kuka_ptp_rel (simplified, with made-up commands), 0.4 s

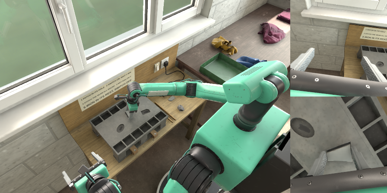R joints 58 4 -63 81 -126 95 1, 601 96 144, 7 17 -98, 90 -44 -1, 57. L joints -7 38 61 143 -113 91 0, 394 505 407, 90 0 -43, -3 -100 -7, 110. Torso joints 628. Base. Camera 27 542 1155, 46 -46 -76, -69 -72 3

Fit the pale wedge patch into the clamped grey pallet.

R: PTP_REL {A1 -0.38, A2 -0.20, A3 -0.54, A4 -1.05, A5 -0.25, A6 -0.84, A7 -0.47}
R: GRIP(68.9)
L: PTP_REL {A1 0.00, A2 -0.02, A3 -0.02, A4 -0.05, A5 -0.01, A6 -0.02, A7 -0.05}
